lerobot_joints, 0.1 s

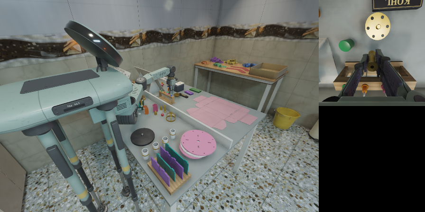R joints -49 102 92 49 79 96 0, 841 277 69, 0 0 -100, 0 -100 0, 18. Torso joints 574. Base. Camera -16 -682 663, 51 70 -51, 79 -61 -4
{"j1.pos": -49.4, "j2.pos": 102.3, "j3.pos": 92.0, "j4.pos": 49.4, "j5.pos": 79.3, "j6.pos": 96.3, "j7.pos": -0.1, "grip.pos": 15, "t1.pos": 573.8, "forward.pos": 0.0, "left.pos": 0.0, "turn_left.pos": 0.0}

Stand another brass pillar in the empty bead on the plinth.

{"j1.pos": -50.0, "j2.pos": 106.8, "j3.pos": 89.8, "j4.pos": 48.7, "j5.pos": 77.7, "j6.pos": 100.0, "j7.pos": 2.9, "grip.pos": 8, "t1.pos": 573.8, "forward.pos": -0.1, "left.pos": 0.0, "turn_left.pos": 0.0}
